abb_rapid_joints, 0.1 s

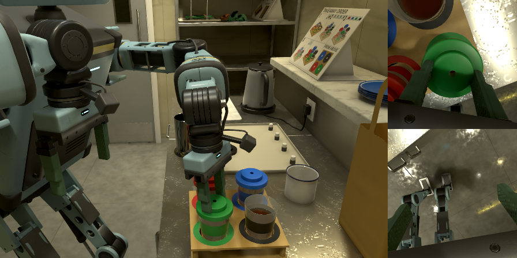R joints 138 61 -93 135 -70 94 -105, 337 -242 255, 0 0 -100, 0 -100 0, 110. L joints 118 -5 -99 69 89 -79 59, 533 -94 129, 13 -4 -99, -26 -97 0, 49. Torso joints 424. Base. Camera 662 -598 517, -30 87 -40, 95 32 -1
T_ROB_R: MoveAbsJ [137.5,61.2,-92.7,135.3,-69.9,94.3,-105.4], vmax, fine, tool0;
T_ROB_R: g_MoveTo 110.0;
T_ROB_L: MoveAbsJ [117.5,-4.6,-98.6,68.8,89.1,-78.6,58.9], vmax, fine, tool0;
T_ROB_L: g_MoveTo 49.0;
Set_torso [424.3];
Set_base [0.0,0.0,0.0];

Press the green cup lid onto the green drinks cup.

T_ROB_R: MoveAbsJ [137.6,61.2,-92.6,135.0,-69.9,94.5,-105.7], vmax, fine, tool0;
T_ROB_L: MoveAbsJ [116.6,-4.6,-99.0,68.2,88.8,-77.8,58.5], vmax, fine, tool0;
T_ROB_L: g_MoveTo 39.0;
Set_base [0.1,-0.1,0.0];
